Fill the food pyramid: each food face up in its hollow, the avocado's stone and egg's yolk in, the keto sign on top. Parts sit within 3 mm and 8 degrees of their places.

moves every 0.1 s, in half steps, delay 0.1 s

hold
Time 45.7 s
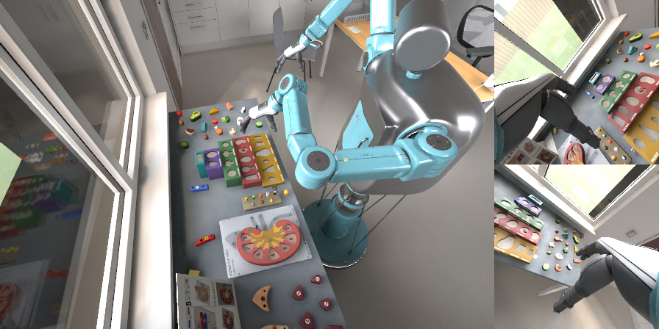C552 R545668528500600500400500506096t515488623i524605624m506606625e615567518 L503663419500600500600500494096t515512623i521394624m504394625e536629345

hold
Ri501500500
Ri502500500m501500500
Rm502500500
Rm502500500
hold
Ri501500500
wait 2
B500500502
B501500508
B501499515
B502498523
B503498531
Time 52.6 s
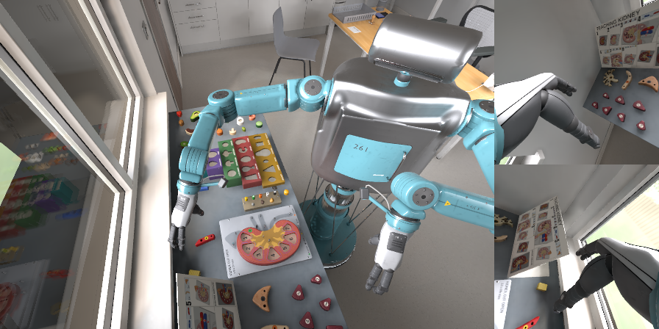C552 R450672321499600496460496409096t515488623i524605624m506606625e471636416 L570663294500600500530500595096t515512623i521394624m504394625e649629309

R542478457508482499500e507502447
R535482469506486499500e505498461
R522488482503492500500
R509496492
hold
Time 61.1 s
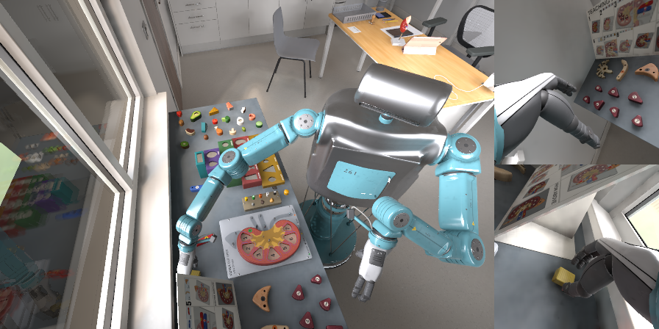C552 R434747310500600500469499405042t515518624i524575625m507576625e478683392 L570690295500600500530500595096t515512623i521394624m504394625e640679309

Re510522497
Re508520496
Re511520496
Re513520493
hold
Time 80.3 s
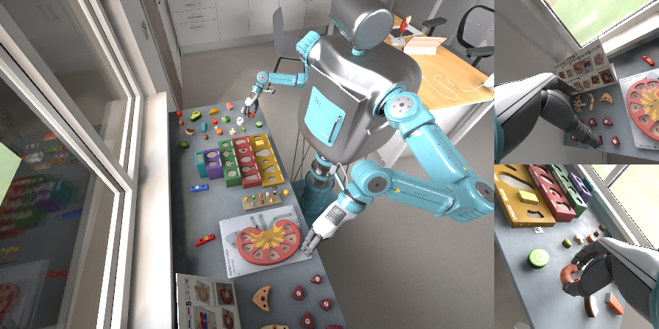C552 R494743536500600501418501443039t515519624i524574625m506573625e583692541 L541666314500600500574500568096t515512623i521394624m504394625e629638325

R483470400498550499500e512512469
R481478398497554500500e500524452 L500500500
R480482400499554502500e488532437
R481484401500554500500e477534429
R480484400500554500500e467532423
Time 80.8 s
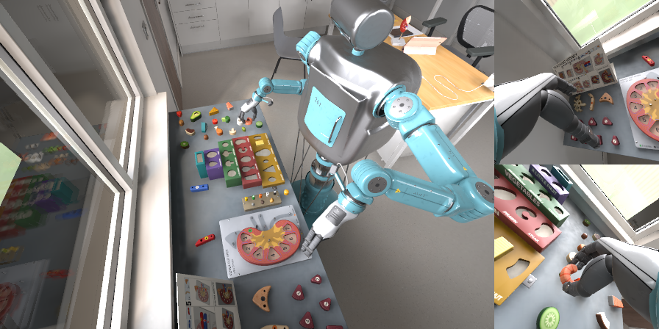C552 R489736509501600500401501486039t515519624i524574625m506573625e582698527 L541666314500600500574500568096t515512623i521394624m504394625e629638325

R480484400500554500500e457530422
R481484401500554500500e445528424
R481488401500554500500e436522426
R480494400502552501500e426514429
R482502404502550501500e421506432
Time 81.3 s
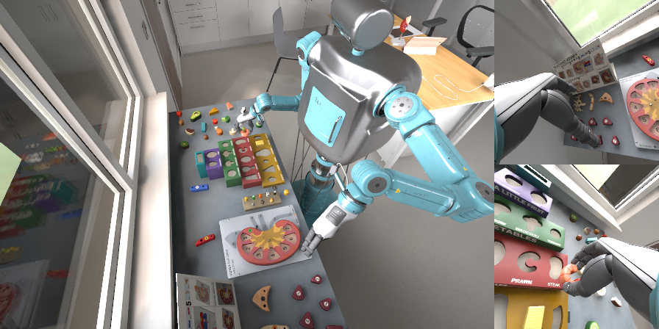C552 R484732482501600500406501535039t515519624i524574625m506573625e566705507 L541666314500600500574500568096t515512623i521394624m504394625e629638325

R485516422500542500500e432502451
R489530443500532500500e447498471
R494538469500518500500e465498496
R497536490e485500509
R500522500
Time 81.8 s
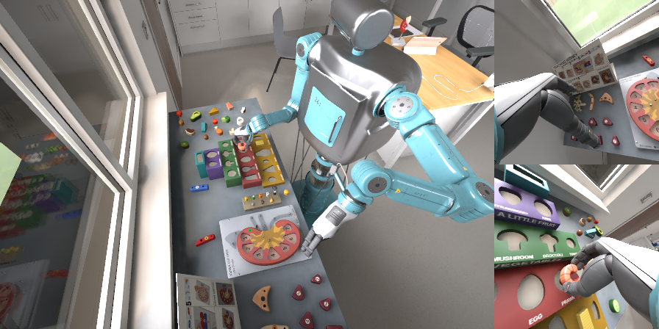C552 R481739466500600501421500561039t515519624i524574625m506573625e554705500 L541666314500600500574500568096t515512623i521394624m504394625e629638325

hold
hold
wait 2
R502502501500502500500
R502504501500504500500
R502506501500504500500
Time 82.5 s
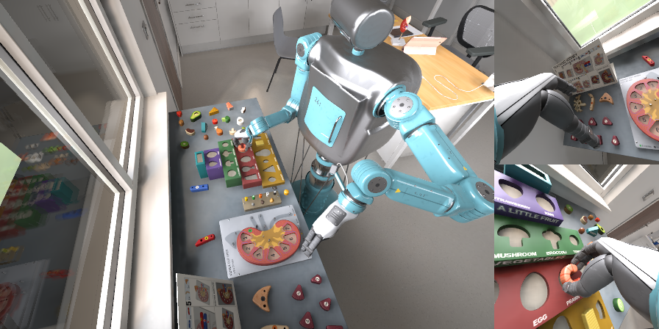C552 R481741467500600500421500561039t515519624i524574625m506573625e554705500 L541666314500600500574500568096t515512623i521394624m504394625e629638325

R500506500
R500508500
R500508500
R500508500
R500510500
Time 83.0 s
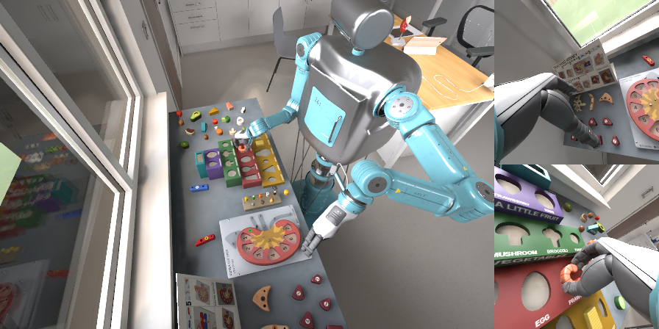C552 R481743467500600500422500562039t515519624i524574625m506573625e555705500 L541666314500600500574500568096t515512623i521394624m504394625e629638325

hold
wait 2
Rt501505499i500497499m500498499
R500502500t500499500i500499500m500499500
Ri500501500m500501500
R500500500t500499500i500502500m500502500
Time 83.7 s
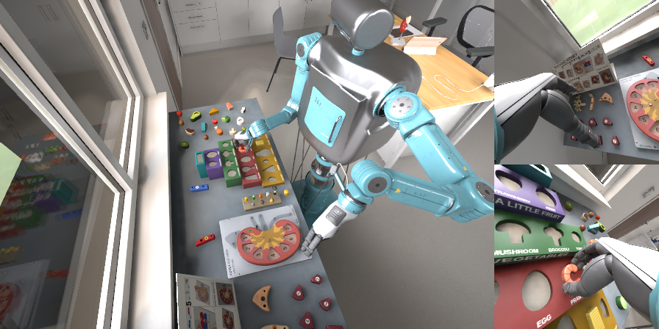C552 R481744467500600500422500562041t515518624i524575625m506574625e555705500 L541666314500600500574500568096t515512623i521394624m504394625e629638325

R500498500t500498500i500503500m500503500
R500494500t500497500i500503500m500503500
R500480500t500494500i500506500m500507500
R499466504499502502500
R494454518499506502500i500503500m500504500
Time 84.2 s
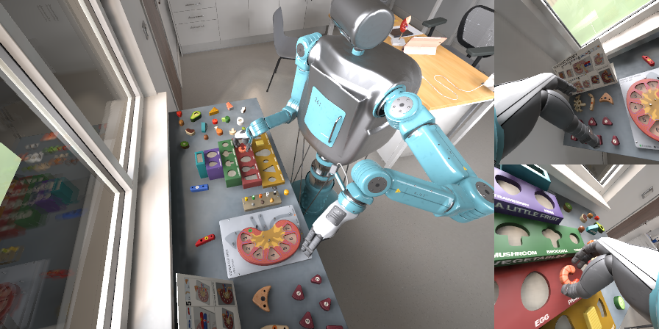C552 R481740467500600500422500563053t515513624i524581625m506581625e555705500 L541666314500600500574500568096t515512623i521394624m504394625e629638325

R486450537500512500500t500499500
R476464565500522500500
R468484592500530500500e479500524
R464500604500534500500e476498530
R461508607501536498500e475496526
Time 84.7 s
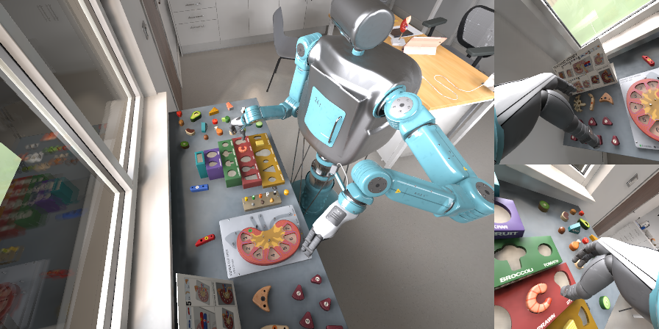C552 R475733486500600499437500578055t515512624i524582625m506582625e550705504 L541666314500600500574500567096t515512623i521394624m504394625e629638325

R461510604501536498500e474496523
R461512604500536500500e473496522
R463514605502536501500e470494522
R463514605502534501500e466492524
R463516605502534501500e461488523
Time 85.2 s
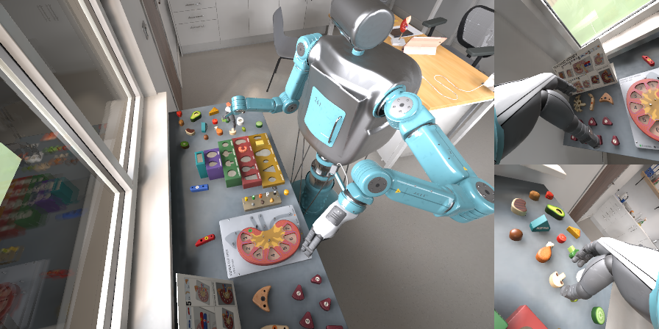C552 R464736514500600499466501594055t515512624i524582625m506582625e542703510 L541666314500600500574500568096t515512623i521394624m504394625e629638325

R464522604500534500500e457486522
R466532595500532500500
R471540582502528501500
R481540554502518501500
R490536525502508501500
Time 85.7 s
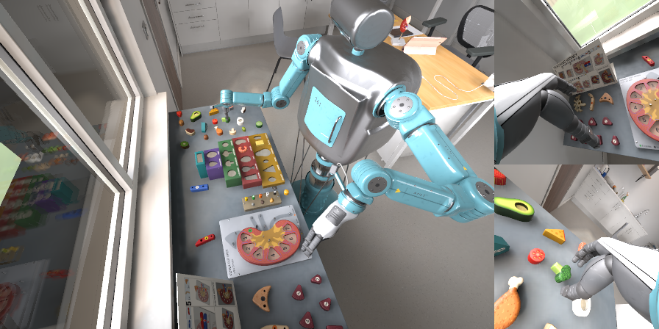C552 R456745537500600499492501600055t515512624i524582625m506582625e532699515 L541666314500600500574500568096t515512623i521394624m504394625e629638325

R497522508
hold
R500500500500500500500
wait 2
R500512500t500505500i500495500m500495500
R502524501
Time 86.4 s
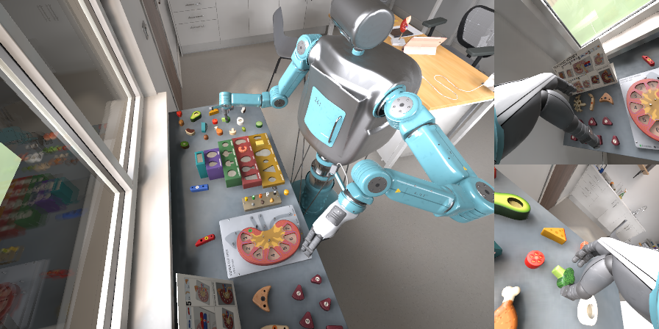C552 R456748538500600500494500600055t515512624i524582625m506582625e531699515 L541666314500600500574500568096t515512623i521394624m504394625e629638325

R502528501500502500500t500505500i500495500m500495500
R500524500t500504500i500495500m500495500
R500514500t500504500i500495500m500495500
Rt500504500i500495500m500495500
Rt500499500i500495500m501500500
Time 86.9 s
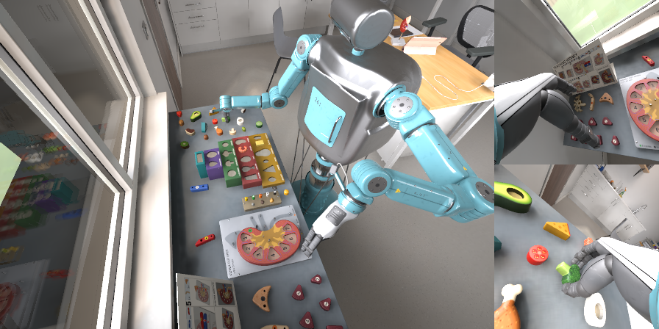C552 R456753539500600500494500600041t515518625i524574625m506574625e531699514 L541666314500600500574500568096t515512623i521394624m504394625e629638325

Rt500503500i499499500m500499500
Rt500508499i499498499m500497499
R500498500t501511498i499498499m500496499
R500484500500498500500t501508499m500497499
R499468494500494500500t501508499i500495500m500495499
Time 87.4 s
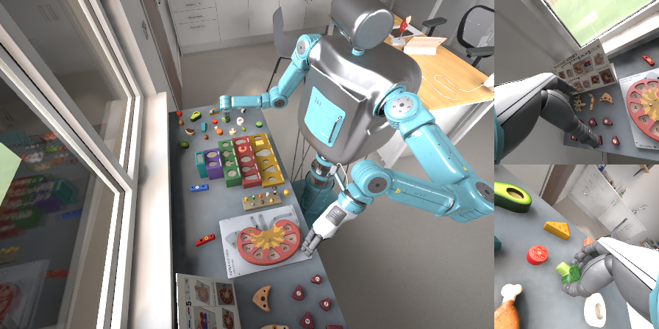C552 R456753539500600500494500600039t515519624i524573625m506574625e531699514 L541666314500600500574500568096t515512623i521394624m504394625e629638325

R500450480500478500500
R503442464500460500500t500508499
R503450454501446498500t500509499i499495499e537508527
R504464447500438500500t500510499m500495499e538506533
R502474446500436500500t501511498i499494498m500494498e536504531
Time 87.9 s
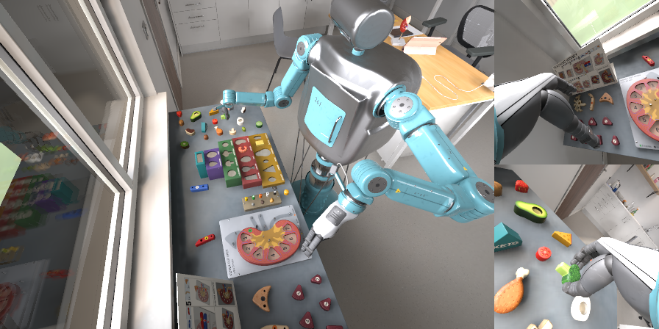C552 R456740530500600500462500593039t515519625i524572626m506573625e539701519 L541666314500600500574500568096t515512623i521394624m504394625e629638325

R502480446500438500500i499495499e531500532
R502484446500438500500e526496535
R503486444498436499500e521494537
R502488446498436499500e515492540
R502490446499438502500e509490540
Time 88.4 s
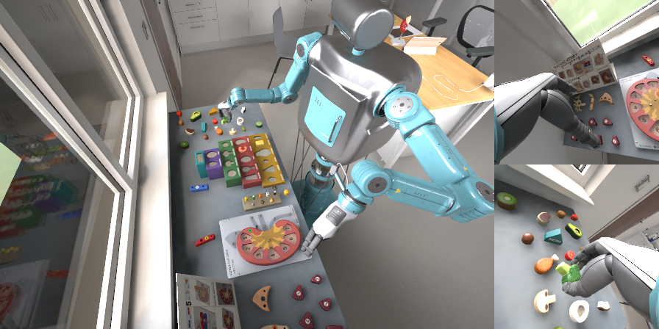C552 R457735515500600501417500555039t515519624i524572625m506573625e546700529 L541666314500600500574500568096t515512623i521394624m504394625e629638325

R502490446499438502500
R502490446498438499500
R502490446498438499500
R502490446498438499500
R502490446498436499500
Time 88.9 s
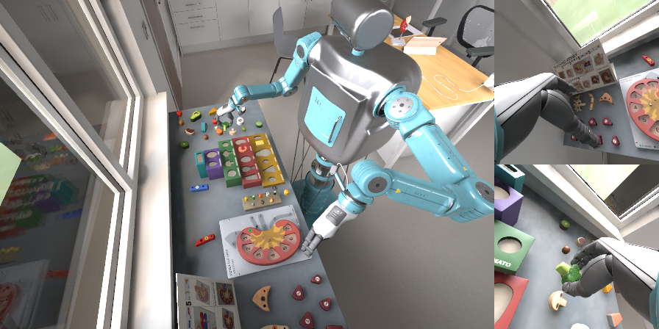C552 R458733500500600501400500500038t515519624i524572625m506573625e543696539 L541666314500600500574500568096t515512623i521394624m504394625e629639325

R501490447499436502500
R502490446499438502500
R502490446498438499500
R502490446498438499500
R501488447498438499500
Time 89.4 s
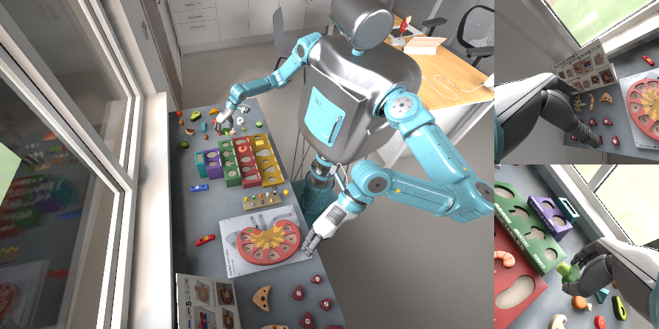C552 R459730486500600501417500444038t515519624i524572625m506573625e533688545 L541666314500600500574500568096t515512623i521394624m504394625e629639325

R501490447498436499500
R502490446500436500500t500511498m500495499
R502492446500438500500
R502494446498438499500
R502498443498436499500
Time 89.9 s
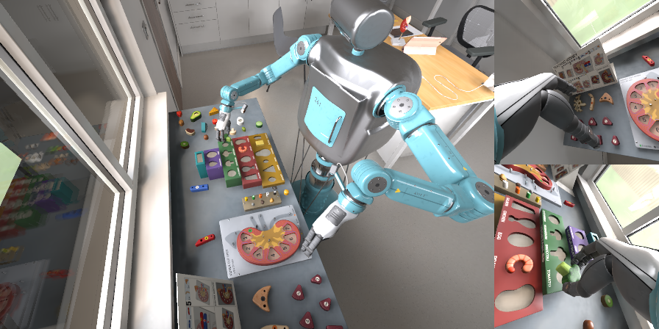C552 R460728471500600501462501408039t515519624i524572625m506573625e518683540 L541666314500600500574500568096t515512623i521394624m504394625e629639325

R503502444500436500500
R502512446500438500500
R501520450499442502500
R502528466499460502500
R502530484500480500500
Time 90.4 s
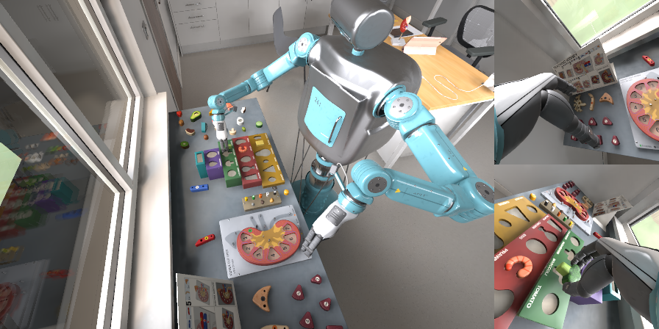C552 R460731457500600500517500401039t515519624i524572625m506573625e507681524 L541666314500600500574500568096t515512623i521394624m504394625e629639325

R501522496
hold
hold
hold
hold
R500502503500502500500
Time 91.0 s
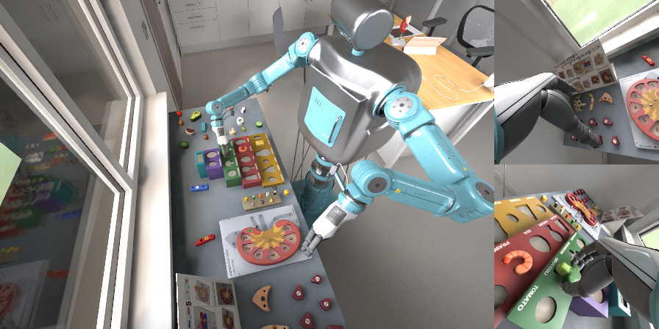C552 R460735456500600500521500402039t515519624i524572625m506573625e507682522 L541666314500600500574500568096t515512623i521394624m504394625e629639325

R499506504500504500500
R498508503
R499508502500502500500
R500508500
R500508500
